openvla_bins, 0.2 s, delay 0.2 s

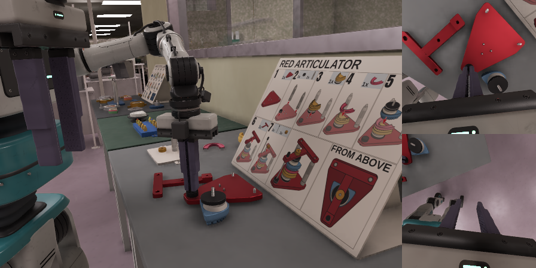R -170 17 372, 6 97 25, -13 26 -96, 43. L -22 118 705, 6 96 26, 92 4 -38, 5. Base. Camera 1238, -7 -97 -25

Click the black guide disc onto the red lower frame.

128 128 128 128 128 128 85 129 138 131 128 128 128 15 128 128 128
